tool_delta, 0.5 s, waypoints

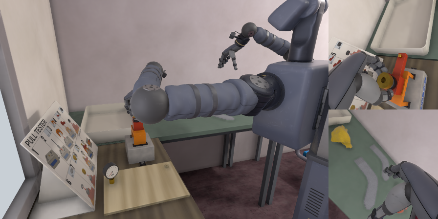R 365 139 1172, 0 100 0, -54 0 84, 96, tips 15 -12 123, 21 106 124, 4 106 125, -13 107 122, -28 104 102. L -122 299 832, 1 100 0, 86 -1 -51, 40, tips 15 -19 125, 24 -74 125, 7 -74 125, -10 -40 66, -22 -39 59. Base. Camera 505, 0 32 95, 100 1 0

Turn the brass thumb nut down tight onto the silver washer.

R500500500 L500499499501500420499t500500499i500500500m500500500r500501500l500500500 B500500500
